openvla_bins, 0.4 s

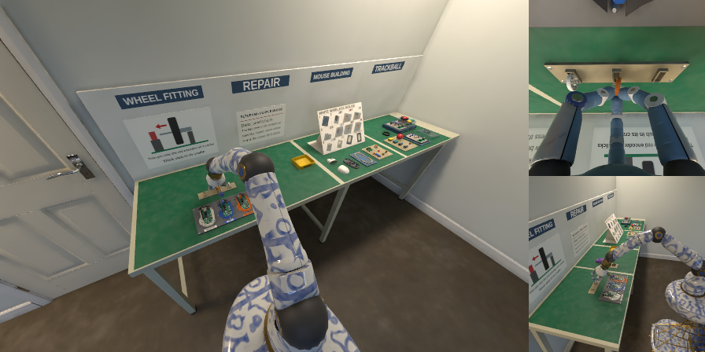R -262 49 960, -23 36 90, -97 -20 -17, 4, tips 0 -12 146, 8 6 145, -7 4 144. Base. Camera 1563, 0 -76 -66

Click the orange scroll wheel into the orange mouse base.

162 125 108 128 128 128 0 128 128 128 128 128 128 128 128 128 128 128 128
